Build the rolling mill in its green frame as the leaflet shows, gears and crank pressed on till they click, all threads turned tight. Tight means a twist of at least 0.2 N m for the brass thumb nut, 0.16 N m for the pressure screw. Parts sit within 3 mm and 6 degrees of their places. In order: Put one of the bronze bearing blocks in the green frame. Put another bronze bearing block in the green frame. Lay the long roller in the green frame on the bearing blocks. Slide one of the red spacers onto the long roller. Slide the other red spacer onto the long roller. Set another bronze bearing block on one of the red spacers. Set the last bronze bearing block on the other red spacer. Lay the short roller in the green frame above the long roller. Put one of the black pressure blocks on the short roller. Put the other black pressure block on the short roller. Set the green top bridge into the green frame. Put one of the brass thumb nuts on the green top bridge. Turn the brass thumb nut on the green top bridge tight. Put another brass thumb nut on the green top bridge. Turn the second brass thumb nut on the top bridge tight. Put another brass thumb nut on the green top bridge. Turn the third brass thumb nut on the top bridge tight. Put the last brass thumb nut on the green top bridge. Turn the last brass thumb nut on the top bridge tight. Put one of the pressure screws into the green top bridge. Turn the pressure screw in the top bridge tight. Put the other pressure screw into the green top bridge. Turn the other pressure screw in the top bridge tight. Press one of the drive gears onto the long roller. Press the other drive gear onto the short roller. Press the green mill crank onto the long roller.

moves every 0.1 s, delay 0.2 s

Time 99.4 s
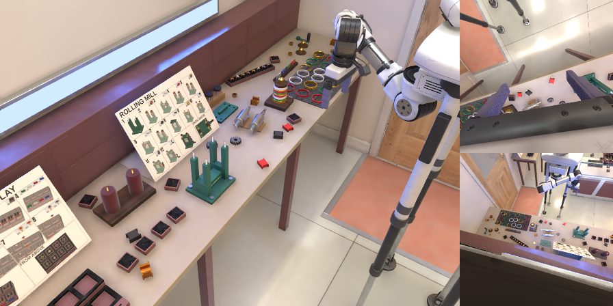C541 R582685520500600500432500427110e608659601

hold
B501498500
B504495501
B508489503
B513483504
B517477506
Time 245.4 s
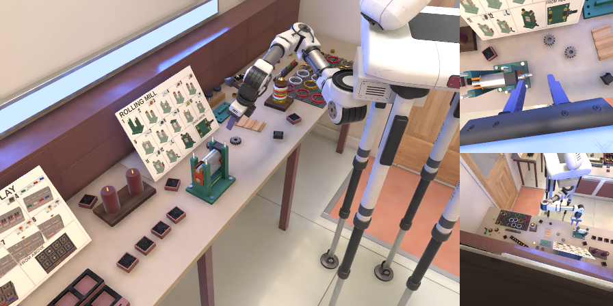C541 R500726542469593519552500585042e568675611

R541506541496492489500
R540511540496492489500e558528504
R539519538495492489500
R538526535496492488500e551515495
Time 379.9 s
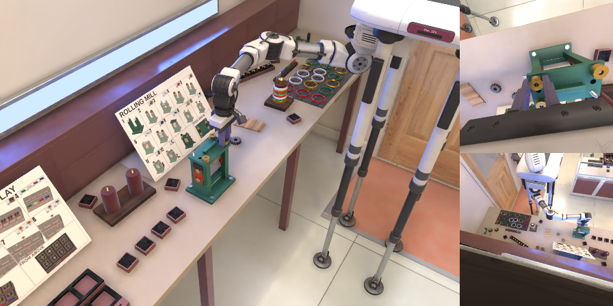C541 R494732524500600500435500424024e536680604

R500500500500562500500
R500500500500561500500
R500500500500561500500
R500500500500561500500
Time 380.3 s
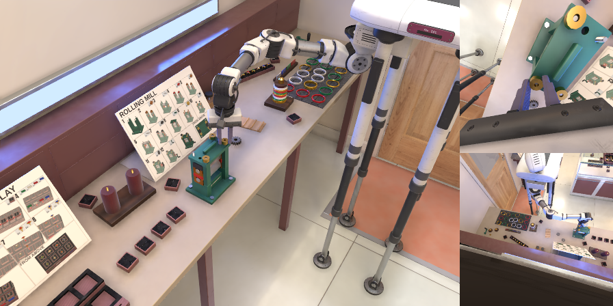C541 R494732525500600499400500502024e536678605

R500500500500561500500
R500500500500562500500e502490497
R500500500500562500500
R500500500500561500500
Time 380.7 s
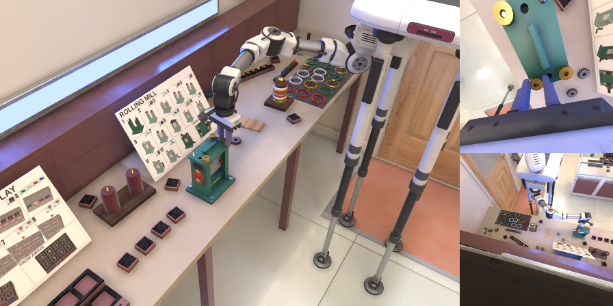C541 R494732525500600499437500578024e537675605

R500500500500561500500
R500500500500561500500
R500500500500562500500
R500500500500562500500
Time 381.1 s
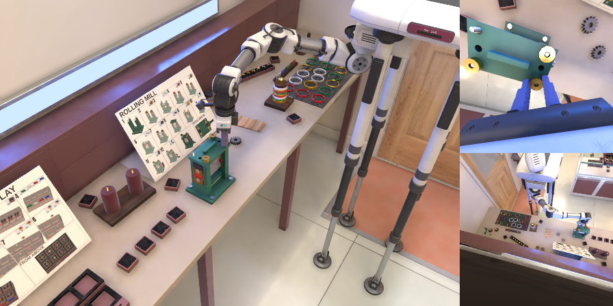C541 R494732525499600499519501598024e538672604

R500500500500561500500
R500500500500561500500
R500500500500558500510
R500500500500537500506
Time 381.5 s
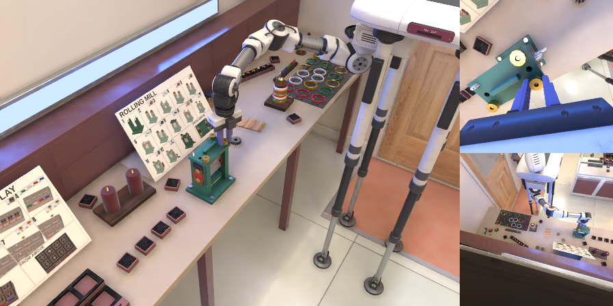C541 R494732525499600499582501558024e539669603

R500500500500515500500
hold
hold
hold
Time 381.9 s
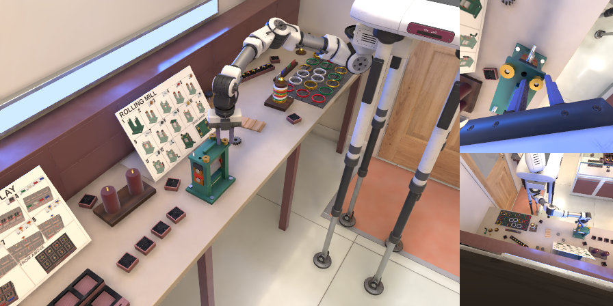C541 R494732524499600500600501506034e540666602

hold
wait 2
R500500500500476500500
R500500500500451500500
R500500500500439500500
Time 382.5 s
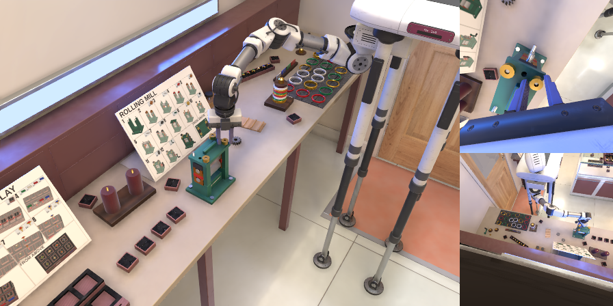C541 R494732525499600500600501506030e540666602

R499500500500439500500
R500500501500439500500
R500500500500439500500
R500501500500439500500
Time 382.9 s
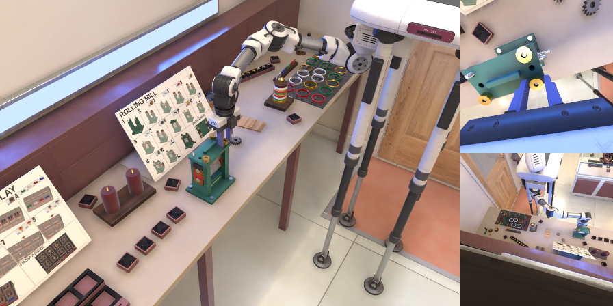C541 R494732524500600499560501580030e539670603

R500500500500439500500
R500500500500438500500
R500500500500438500500
R500500500500439500500
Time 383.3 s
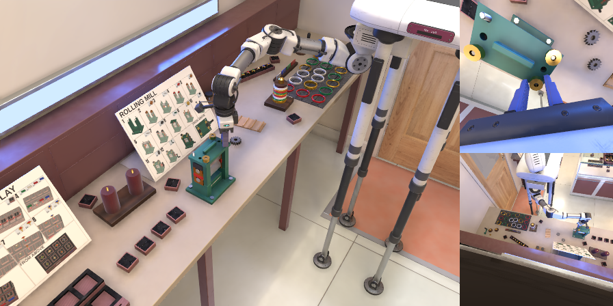C541 R494732525500600499477501597030e538673604

R500500500500439500500
R500501500500439500500
R500500500500439500500
R500500500500439500500
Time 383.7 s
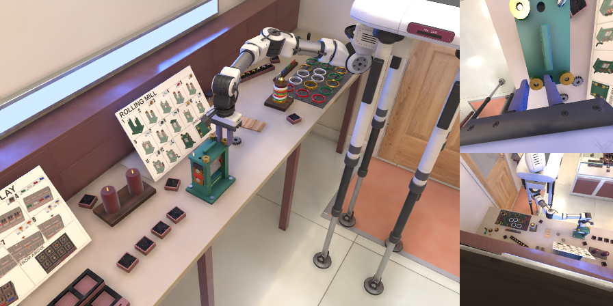C541 R494732525500600500416500554030e537676605

R500500500500438500500
R500501500500438500500
R500500500500439500500
R500500500500439500500
